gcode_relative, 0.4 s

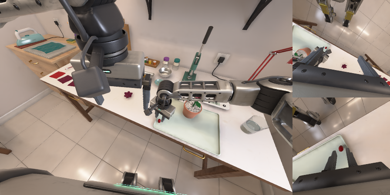R 391 -32 835, 1 0 -100, 56 83 0, 29. L 265 89 1111, 0 0 -100, 0 100 0, 110. Base. Camera 117 9 1306, 65 8 -75, 12 -99 0

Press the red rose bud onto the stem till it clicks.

T1 G91 G1 X-0.3 Y-0.5 Z-20.0 A0.0 B0.4 C0.0 S21.1
